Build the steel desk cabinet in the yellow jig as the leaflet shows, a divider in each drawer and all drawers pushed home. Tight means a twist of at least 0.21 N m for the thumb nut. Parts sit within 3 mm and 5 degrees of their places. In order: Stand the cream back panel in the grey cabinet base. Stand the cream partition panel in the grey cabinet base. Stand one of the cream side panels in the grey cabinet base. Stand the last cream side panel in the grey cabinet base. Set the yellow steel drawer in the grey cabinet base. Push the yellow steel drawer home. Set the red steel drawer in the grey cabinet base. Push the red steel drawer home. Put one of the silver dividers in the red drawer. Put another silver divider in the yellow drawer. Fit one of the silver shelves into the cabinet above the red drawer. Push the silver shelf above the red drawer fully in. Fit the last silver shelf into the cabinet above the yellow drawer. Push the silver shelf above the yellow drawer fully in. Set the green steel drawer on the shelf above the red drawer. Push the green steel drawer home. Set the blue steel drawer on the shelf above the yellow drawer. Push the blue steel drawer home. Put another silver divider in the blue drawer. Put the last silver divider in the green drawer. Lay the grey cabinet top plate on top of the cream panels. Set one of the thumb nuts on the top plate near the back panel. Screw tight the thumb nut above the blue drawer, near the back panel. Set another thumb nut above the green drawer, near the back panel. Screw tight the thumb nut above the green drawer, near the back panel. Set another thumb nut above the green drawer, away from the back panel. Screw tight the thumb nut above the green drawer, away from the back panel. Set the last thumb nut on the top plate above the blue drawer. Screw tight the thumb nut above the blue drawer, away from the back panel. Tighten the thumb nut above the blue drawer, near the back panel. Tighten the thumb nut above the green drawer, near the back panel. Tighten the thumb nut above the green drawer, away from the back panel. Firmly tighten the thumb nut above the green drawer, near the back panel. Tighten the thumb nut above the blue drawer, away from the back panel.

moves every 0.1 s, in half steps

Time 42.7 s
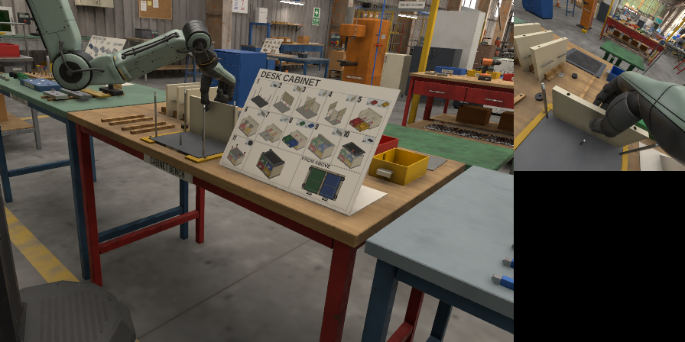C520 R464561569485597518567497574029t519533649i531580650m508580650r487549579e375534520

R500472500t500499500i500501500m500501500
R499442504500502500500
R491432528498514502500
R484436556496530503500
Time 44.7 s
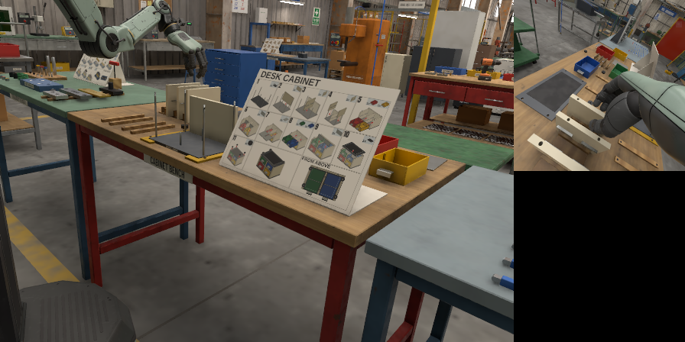C520 R438545647515597518579499439030t519532649i531581650m508581650r487549580e373516575

R486538533500518498500
R493542516502510500500
R497522505
hold
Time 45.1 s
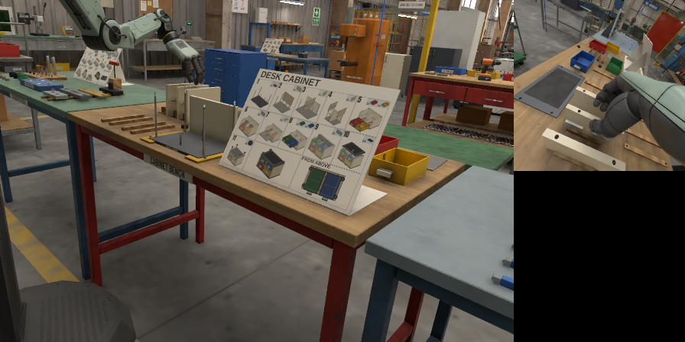C520 R436552651518597516573498431030t519532649i531581650m508581650r487549580e372512580

hold
hold
hold
R500524500
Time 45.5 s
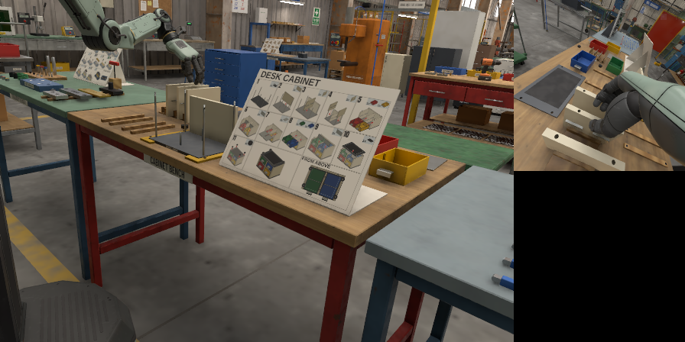C520 R436552651518597516573498432030t519532649i531581650m508581650r487549580e372512580

R502544500
R502548498
R500540500
R498524500
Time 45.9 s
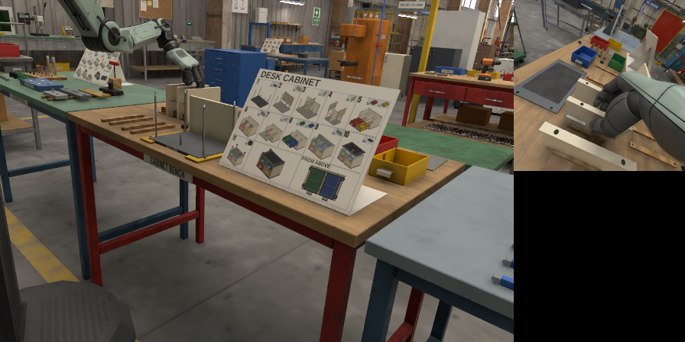C520 R436562651518597516573498432030t519532649i531581650m508581650r487549580e372513579

hold
hold
Rt500503500i500497500m500498500
Rt500506500i500493500m500494500
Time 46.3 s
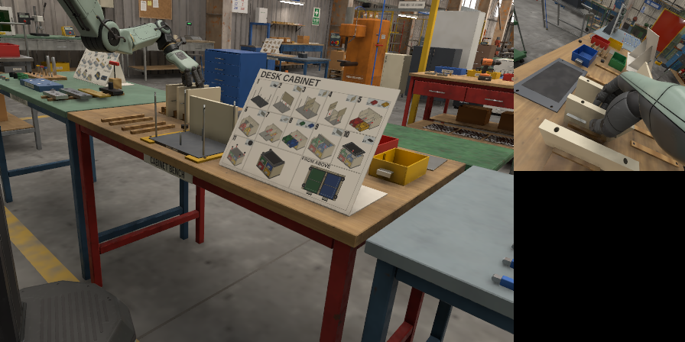C520 R436563651518597516573498432027t519533649i531579650m508580650r487549580e372513579

Rt500506500
Rt500505500i500493500m500494500
Rt500505500i500493500m500494500
Rt500505500i500493500m500494500
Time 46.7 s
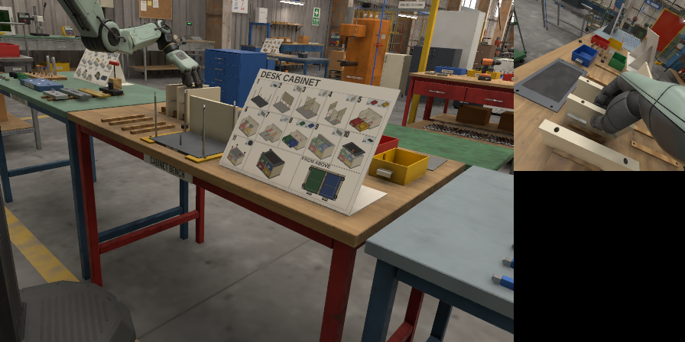C520 R436563651518597516573498432012t519540649i531570651m508571650r487549580e372513579

Rt500505499i500493499m500494499
Rt500500499i500498499m500494499
Rt500504499i499496499m500499499
Rt501511497i499495498m500498498r500500498
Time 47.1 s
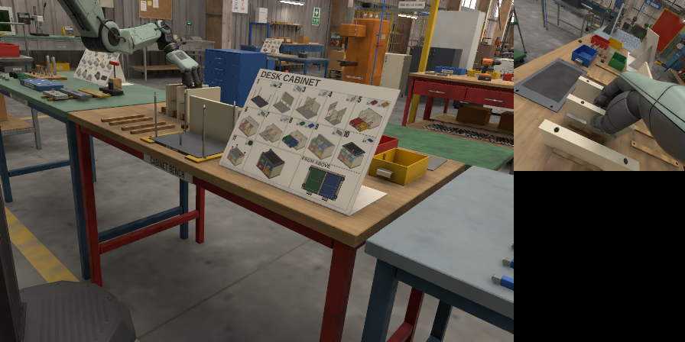C520 R436563651518597516573498432009t519540649i531567651m508568650r487549580e372513579

Rt501516496i499493498m499496498r500500496
Rt502517495i498491497m499494497
Rr500500497
Rt501515495r500500497
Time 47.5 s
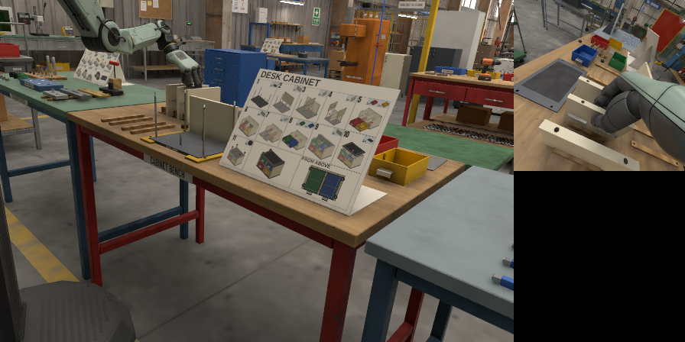C520 R436563651518597516573498432007t519542649i531567651m508568649r487549575e372513579

Rr500500497
Rr500501497
Rr500501497
R500494500
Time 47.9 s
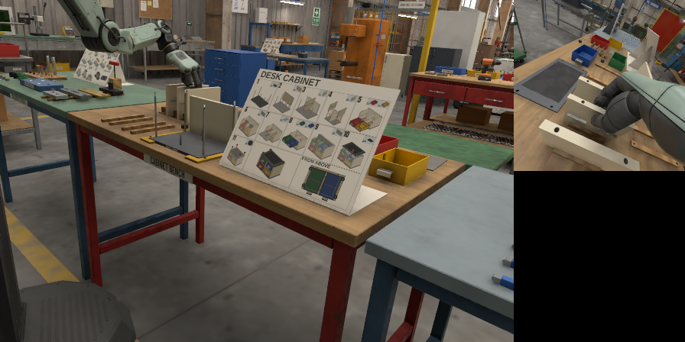C520 R436563651518597516573498432007t519542649i531567651m508568649r487550571e372513579

R500472500r500501497
R500444500
R497418496502496498500
R495402493505494495500r500501499
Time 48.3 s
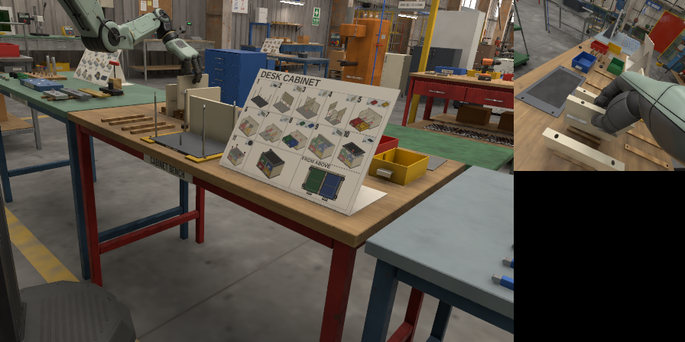C520 R436549651519597518574498433007t519542649i531567651m508568650r487551568e372513579

R488404482506492489500
R484414469507490484500
R483428452507488482500
R482438438505486483500
